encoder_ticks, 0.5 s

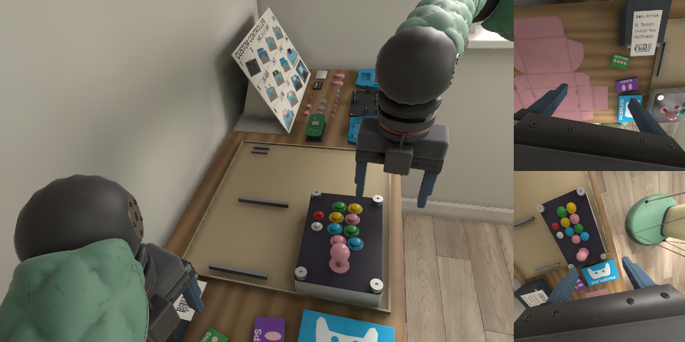R joints 102 27 -84 119 -76 95 171, 581 43 1045, 0 0 -100, -98 -19 0, 80. L joints 107 62 -94 105 100 -98 43, 741 394 1043, 0 0 -100, 0 -100 0, 110. Torso joints 547. Base. Camera 514 460 1447, 46 -61 -65, -84 -52 -11
3207,2359,1098,3397,1187,3131,3999,80,3260,2751,984,3237,3186,927,2540,110,547,0,0,2048

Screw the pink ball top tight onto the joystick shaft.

3210,2358,1099,3395,1191,3133,3997,80,3260,2751,984,3237,3186,927,2540,110,547,0,0,2048
